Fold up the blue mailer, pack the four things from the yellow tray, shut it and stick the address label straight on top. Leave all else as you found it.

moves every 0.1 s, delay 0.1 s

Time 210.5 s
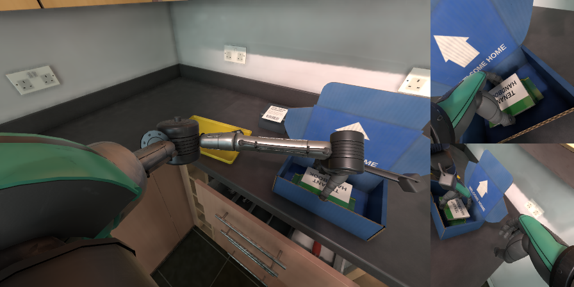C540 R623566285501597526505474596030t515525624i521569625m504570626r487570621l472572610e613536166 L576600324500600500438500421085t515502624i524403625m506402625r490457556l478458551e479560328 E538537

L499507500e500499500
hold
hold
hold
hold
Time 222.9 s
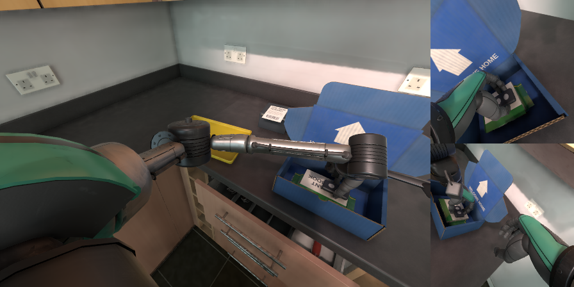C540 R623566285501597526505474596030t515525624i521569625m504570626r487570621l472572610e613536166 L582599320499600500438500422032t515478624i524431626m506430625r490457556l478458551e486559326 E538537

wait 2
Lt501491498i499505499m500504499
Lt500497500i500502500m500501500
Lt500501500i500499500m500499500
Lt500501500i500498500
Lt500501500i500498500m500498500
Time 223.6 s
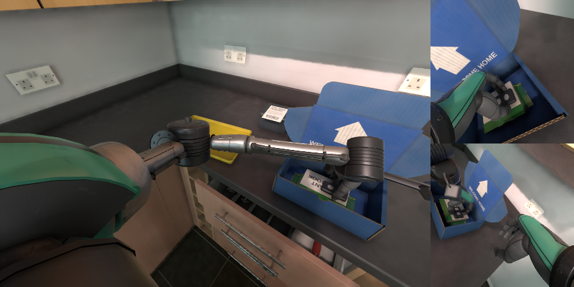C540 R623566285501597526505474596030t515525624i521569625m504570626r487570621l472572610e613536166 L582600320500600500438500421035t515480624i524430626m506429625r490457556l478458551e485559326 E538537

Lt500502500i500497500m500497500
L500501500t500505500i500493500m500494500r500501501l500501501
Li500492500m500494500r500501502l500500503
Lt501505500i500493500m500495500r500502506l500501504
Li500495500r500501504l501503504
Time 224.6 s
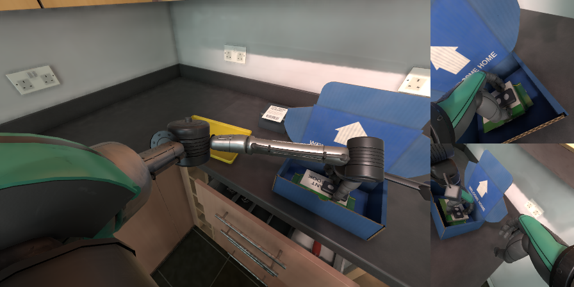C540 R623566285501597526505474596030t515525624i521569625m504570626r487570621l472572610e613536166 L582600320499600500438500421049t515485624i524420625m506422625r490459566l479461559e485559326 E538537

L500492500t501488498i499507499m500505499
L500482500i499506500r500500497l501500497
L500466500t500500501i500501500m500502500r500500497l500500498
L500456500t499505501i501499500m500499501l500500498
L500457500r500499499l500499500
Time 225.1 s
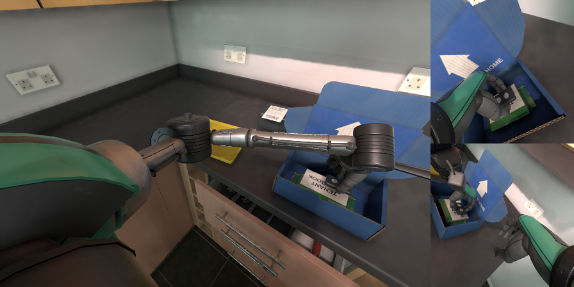C540 R623566285501597526505474596030t515525624i521569625m504570626r487570621l472572610e613536166 L582591320499600500438500421035t515477624i523426625m506426624r490459561l479460556e486557327 E538537

L500467500500500500500t500505500i500498500m500498500r500500502l500500502e504484503
L500483500t500504500m500498500r500501505l500501504
Ll500501504
L500500500l500500502
hold
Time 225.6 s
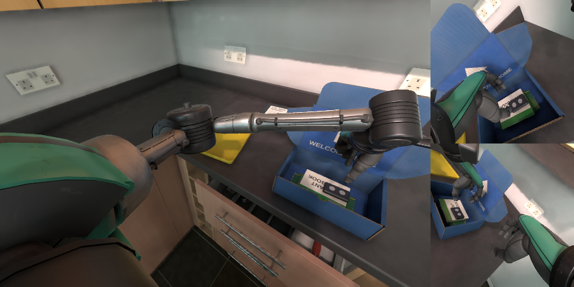C540 R623566285501597526505474596030t515525624i521569625m504570626r487570621l472572610e613536166 L582580320499600500438500421044t515483624i524424625m506424625r490460566l479461559e488551328 E538537

hold
Lt500501501i500498501
Lt500507502i499491502m499509497
Lt500515502i496485502m498525480
Lt500523499i493477499m499531460
Lt501518498i495481497m501519461
Lt500514497i495489497m501507476
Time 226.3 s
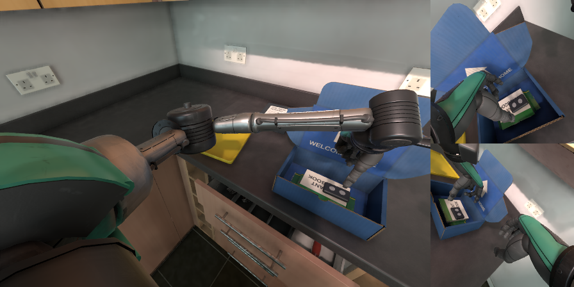C540 R623566285501597526505474596030t515525624i521569625m504570626r487570621l472572610e613536166 L582580320499600500438500421060t515502625i518401626m505454593r490460566l478461559e488551328 E538537

Li498496498m501501489
Lm501501494
Lm500500496
hold
hold
hold
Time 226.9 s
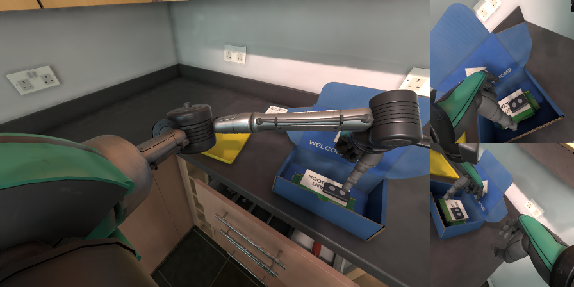C540 R623566285501597526505474596030t515525624i521569625m504570626r487570621l472572610e613536166 L582580320499600500438500421072t515512623i515395623m506456574r490460566l478461559e488551328 E538537

L492499505t500499500i499504501
L482498512500501500500t500494501i499514502
L467498521500502500500t500489501i500518496
L457498527500503500500t500487500i500515492
L451498531499503500500t500488495i501511485e444498512
L451497531499503500500t500488489i501511488e442495508
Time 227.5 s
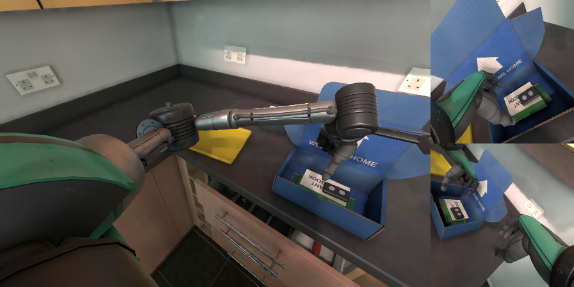C540 R623566285501597526505474596030t515525624i521569625m504570626r487570621l472572610e613536166 L570579328500600501436500423051t515501624i515414620m506456574r490460566l478461559e475552332 E538537

L451497531500503500500t501488484i502511492e442494504
L451498531500503501500t501490487i501510497e443493499
L451500531t501488493i501509499e444493495
L451501531499499500500t501489498i501505500e446490491
L450507530499495500500t501489499i501505500
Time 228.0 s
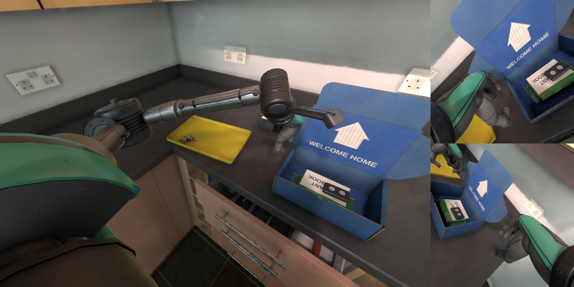C540 R623566285501597526505474596030t515525624i521569625m504570626r487570621l472572610e613536166 L546579344500600500432500426023t516482607i517431608m506456574r490460566l478461559e446549333 E538537

L451509529500492500500
L451512528500490501500t500495500i500503500
L451512528500489500500t500504499i500502499
L451513529500489500500t500503500i500501500
L451513529500489500500t500499500
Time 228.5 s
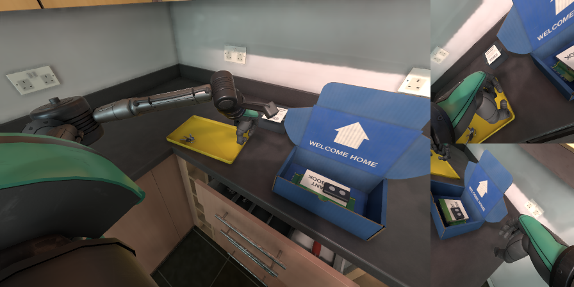C540 R623566285501597526505474596030t515525624i521569625m504570626r487570621l472572610e613536166 L521583358500600500443500418010t517471606i518436608m506457574r490460566l478461559e423544326 E538537

L451513528500489501500t500498500i500502500m500500499
L451513528500489501500t500499500i500501500m501500500
L451514528500489500500t500499500m500500501
L451513528500489500500t500497499i500503499m500500499r500499499l500500499
L451513528500488500500t500499500i500501500m499500500r500499500l501500500
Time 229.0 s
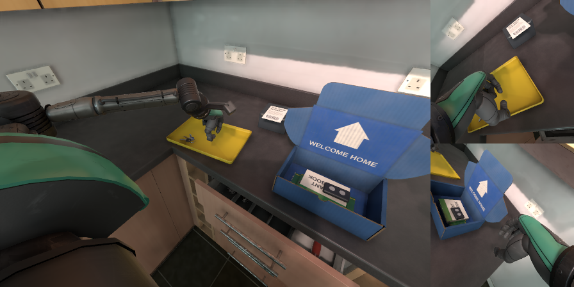C540 R623566285501597526505474596030t515525624i521569625m504570626r487570621l472572610e613536166 L496590373500600500460500409009t517471606i518437608m507457574r490460566l478461559e408535316 E538537

L451513528500488500500t500499500i500499500r500500501
L451514528501489500500t500500501m500500501l500500501
L453513527501490501500
L462510522500491501500
L474507515500494500500
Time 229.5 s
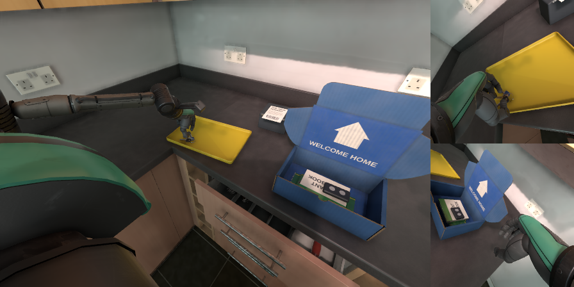C540 R623566285501597526505474596030t515525624i521569625m504570626r487570621l472572610e613536166 L472597387500600500478500402007t517469607i518437608m506457574r490460566l479461560e403529310 E538537

L487503508500497500500
hold
hold
hold
hold
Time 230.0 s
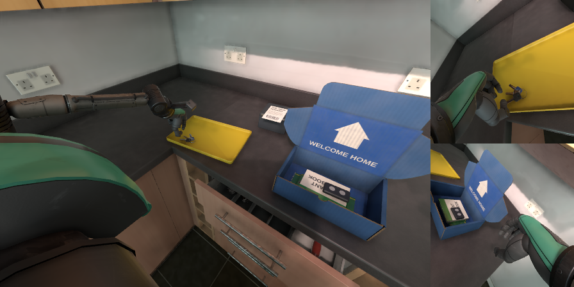C540 R623566285501597526505474596030t515525624i521569625m504570626r487570621l472572610e613536166 L464598391500600500484500401007t517469607i518437608m506457574r490460566l478461560e402529309 E538537

L500507500
L500514500500499500500
L500521499
L499522500
L500519500500499500500
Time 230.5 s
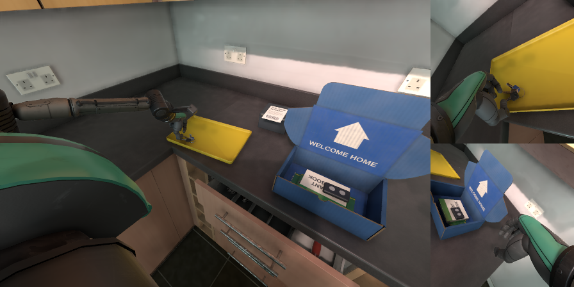C540 R623566285501597526505474596030t515525624i521569625m504570626r487570621l472572610e613536166 L465603391500600500485500401007t517469607i518437608m506457574r490460566l478461560e403530310 E538537

L500513500
L500508500
L499509499
hold
Lt501501501
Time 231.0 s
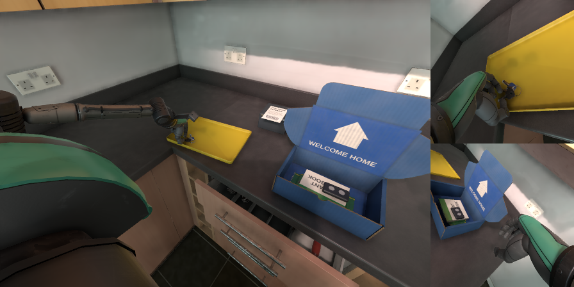C540 R623566285501597526505474596030t515525624i521569625m504570626r487570621l472572610e613536167 L465608392500600500485500401006t517468606i518437608m506457574r490460566l478461560e404532312 E538537

hold
Lt501502502
hold
L499503500
L499494500
L501490500499500500500t501503502
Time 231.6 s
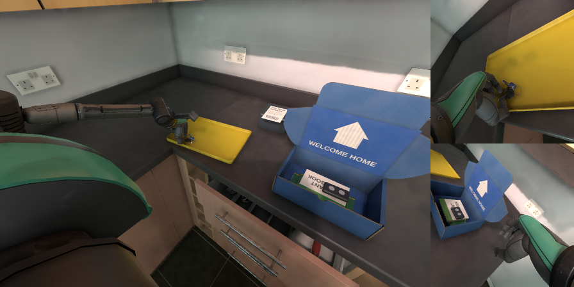C540 R623566285501597526505474596030t515525624i521569625m504570626r487570621l472572610e613536166 L464608392500600499485499401006t517468606i518437608m506457574r490460566l478461560e404532312 E538537

L505490498495500501500
L509494495492500502500t500500499
L510496493490500502500
L510497494489500501500
L509498495489500501500
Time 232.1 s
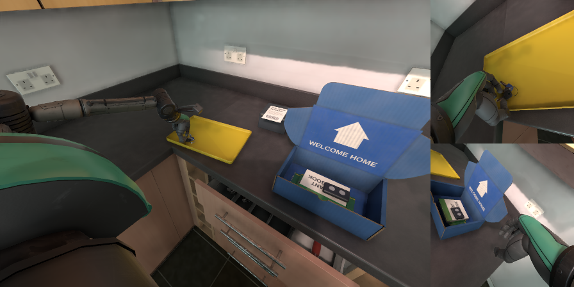C540 R623566285501597526505474596030t515525624i521569625m504570626r487570621l472572610e613536166 L468605389498599487486487402008t518470606i518437608m506457574r490460566l478461560e405533313 E538537

L506502496492500501500t500499500
L503509498496500501500
L503511501
L504507507
L506501511
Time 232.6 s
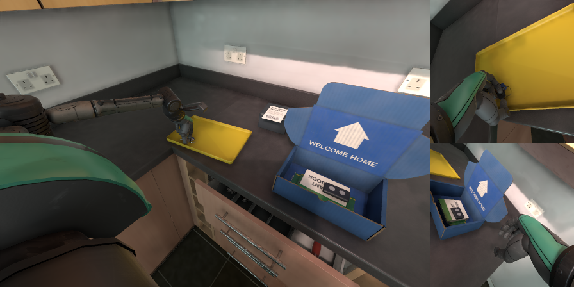C540 R623566285501597526505474596030t515525624i521569625m504570626r487570621l472572610e613536166 L470607388497597478486478404007t518469606i518438607m506457574r490460566l478461560e409537316 E538537

L508501513
L506498510i499498501
L502492505i499498502
L498490502502500500500
L495493502505500499500
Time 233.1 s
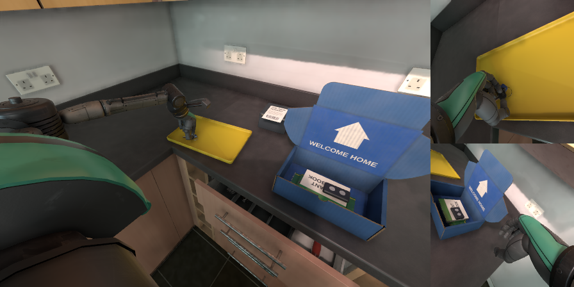C540 R623566285501597526505474596030t515525624i521569625m504570626r487570621l472572610e613536166 L473606392496597478486478404007t518469606i518436608m506457574r490460566l478461560e412540319 E538537

L493499503508500499500i500501499
L492501504509500499500
L492501504509500499500
L492501504508500499500
L492501503508500498500
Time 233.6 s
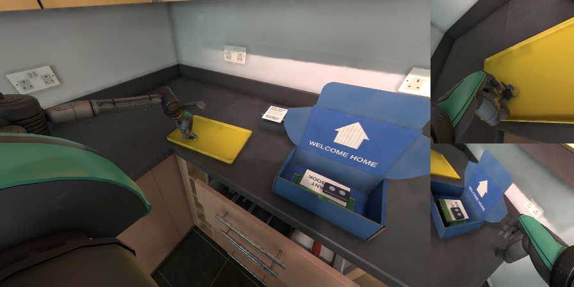C540 R623566285501597526505474596030t515525624i521569625m504570626r487570621l472572610e613536166 L469605394498600491486491401007t518469606i518437608m506457574r490460566l478461560e408537316 E538537

L494500503507500498500
L495500501505500499500
hold
hold
hold
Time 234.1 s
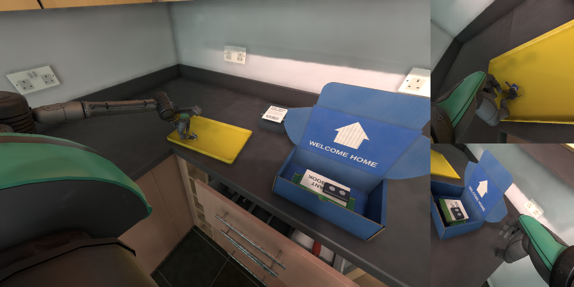C540 R623566285501597526505474596030t515525624i521569625m504570626r487570621l472572610e613536166 L467605396500600500486500401007t518469606i518437608m506457574r490460566l478461560e406534313 E538537

L500502500
L500505500
L500509500
L500510500
L500509500
L500507500
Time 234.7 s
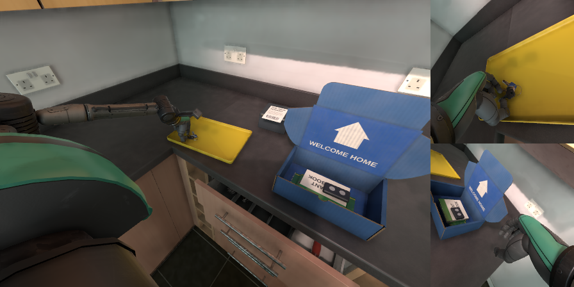C540 R623566285501597526505474596030t515525624i521569625m504570626r487570621l472572610e613536166 L467609396500600500486500401007t518469606i518437608m506457574r490460566l478461560e406535314 E538537

hold
hold
Li500499502
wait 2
L500502498t500495500i500503502
L500501497
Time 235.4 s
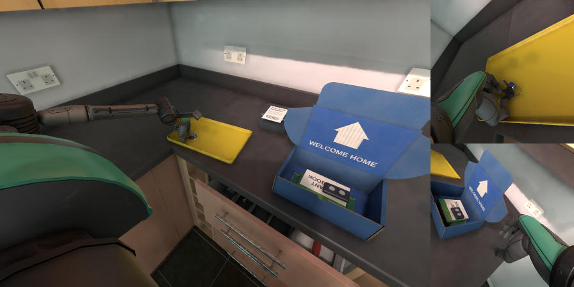C540 R623566285501597526505474596030t515525624i521569625m504570626r487570621l472572610e613536166 L467609396500600501486501401006t518469606i518438607m506457574r490460566l478461560e406535314 E538537

L500501497i500504501
L500502497t500502500i501505500
Li501505500
Li500505500
L500501500i499500500
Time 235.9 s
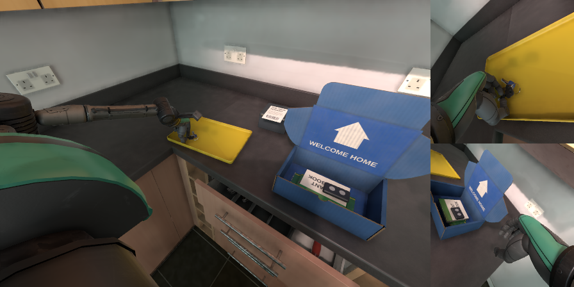C540 R623566285501597526505474596030t515525624i521569625m504570626r487570621l472572610e613536166 L467609395500600500486500401002t518467607i519445608m506457574r490460566l478461560e406535314 E538537

Lt500497499i500501499m500500499r500500499l500500499
Lt500495498i500503498m500500497r500500497l501500497
Lt500495498
Lt500496498i500504499m500500497r500500497l501499497
Lm500500497r500500497
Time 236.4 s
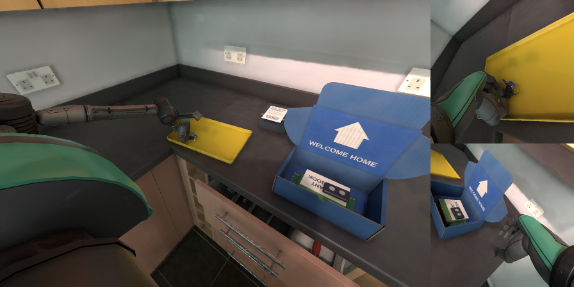C540 R623566285501597526505474596030t515525624i521569625m504570626r487570621l472572610e613536166 L467610395500600500486500401000t518465606i519446607m506457571r490460564l479461557e406535314 E538537

Lt500495498m500500497r500500497l500500498
Li501504498m500500497r500500497l500500498
Lm500500497r500500497l500500498
L499499500
L500495500m500500497r499499498l500499498
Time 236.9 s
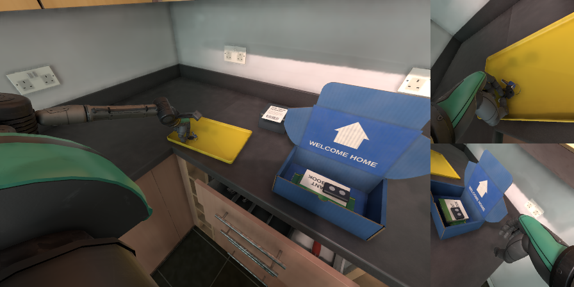C540 R623566285501597526505474596030t515525624i521569625m504570626r487570621l472572610e613536166 L467609395500600500486500401000t518465606i519446607m506457567r491460559l479460554e406535314 E538537

L500492500
L500489500
L500485500m500499498r500499499l500499499
L500478500
L500474500
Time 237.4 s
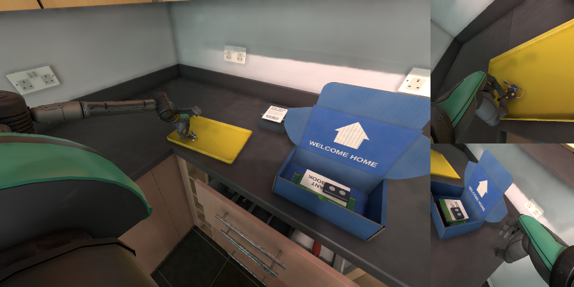C540 R623566285501597526505474596030t515525624i521569625m504570626r487570621l472572610e613536166 L467604395500600500486500401000t517465606i519447607m506456563r490459557l478458552e405533313 E538537

L500471501t500497499i500503499m500499500r500499499l500500499
L500477500i500502500
Li500502500r500498499
L500497500t501497499i501503499
Lt501496499
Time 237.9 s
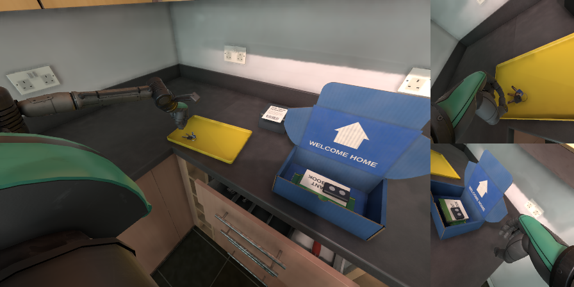C540 R623566285501597526505474596030t515525624i521569625m504570626r487570621l472572610e613536166 L467594395500600500486500401000t517462605i519450606m506455563r490457556l478458551e404531311 E538537

hold
Lt500499500i499501500r500500501l501500501
Lt500499500m500501502r500501502l501501502
L500502500501501500500i500501500m500501503
L498507500502502499500t500501500i500497500m500501505r500501502l501502502
